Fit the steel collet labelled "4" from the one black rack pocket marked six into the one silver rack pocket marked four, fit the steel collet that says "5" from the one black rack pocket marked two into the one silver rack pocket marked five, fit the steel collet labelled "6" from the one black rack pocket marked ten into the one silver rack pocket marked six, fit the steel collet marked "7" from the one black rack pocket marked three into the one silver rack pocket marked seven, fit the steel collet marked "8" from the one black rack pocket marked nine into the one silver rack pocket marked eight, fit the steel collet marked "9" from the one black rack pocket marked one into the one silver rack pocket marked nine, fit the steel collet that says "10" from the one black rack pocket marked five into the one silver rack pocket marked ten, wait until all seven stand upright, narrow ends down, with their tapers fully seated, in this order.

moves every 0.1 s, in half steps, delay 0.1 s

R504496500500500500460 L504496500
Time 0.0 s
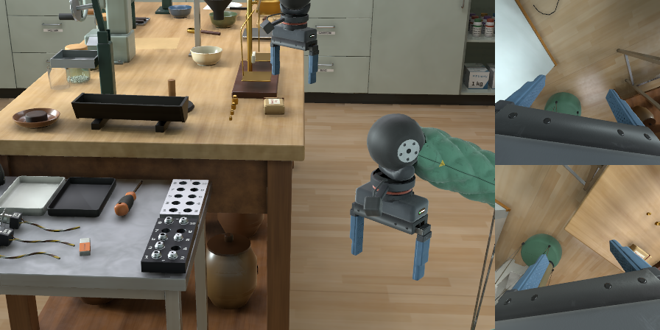C523 R529632708500600500428500569110e571485785 L557658519500600500427500569110e669649558

R498498500498498502460
R490502503497492504460
R476508503495486505460 L502498502
R464514500491480507460
R453516494487474510473
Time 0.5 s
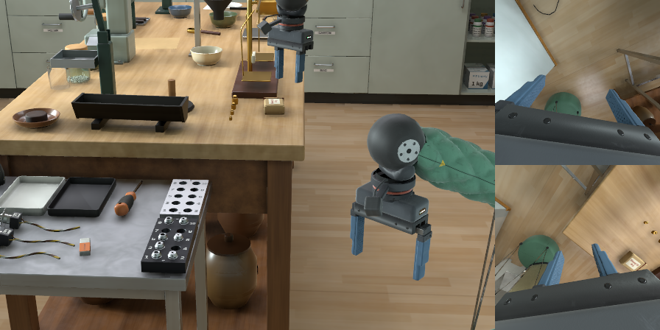C523 R525634708498600497423500563040e571487786 L557659519500600500427500569110e669649558

R444516485485470512500
R442514471483470512500
R438512457481468510500
R435510441483468508500
R433510426483470508500e449618514
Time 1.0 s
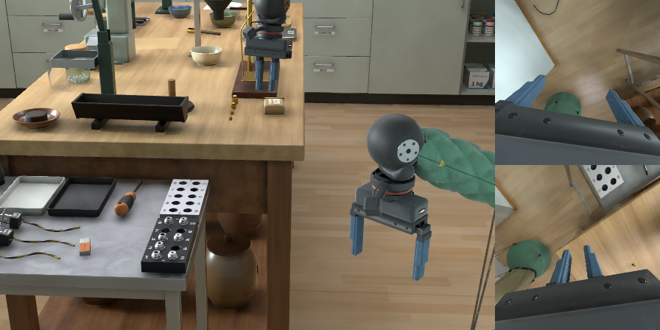C523 R509639701492598480408501540024e567501793 L557659519500600500427500569110e669649558

R433508413485472508500e444634507
R439506409489476505500e444652501
R450506415492482503500 L504496500
R466504432496488502500
R475502445496492502500
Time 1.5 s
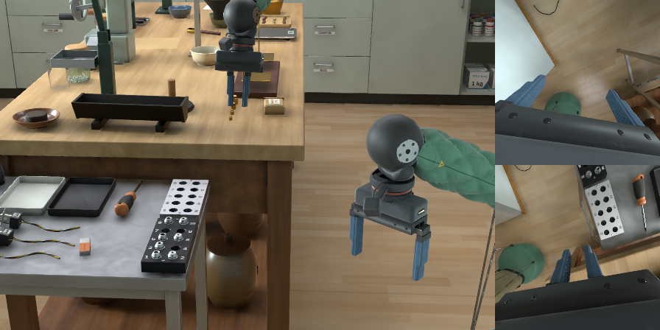C523 R492642679495595469402501518024e556532795 L557659519500600500428500569110e669649558

R476502451498492502500
R474502451500494502500
R475506445500494500500e484702464
R475508443502494500500
R472508433504494502500
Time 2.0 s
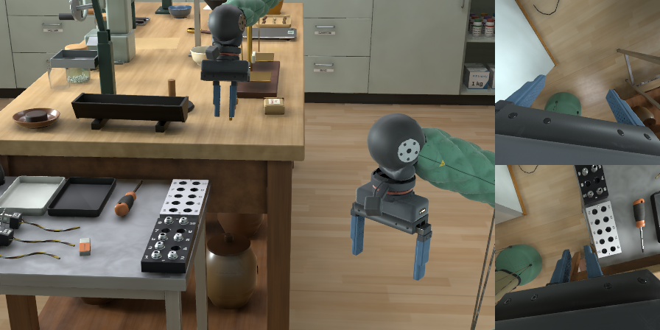C523 R485644664497595468401501512024e551570792 L557658519500600500427500569110e669649558

R469510425504494502500
R467514413506494501500
R465518408510496501500 L502496502
R464522404512496501500
R462528404514496500500
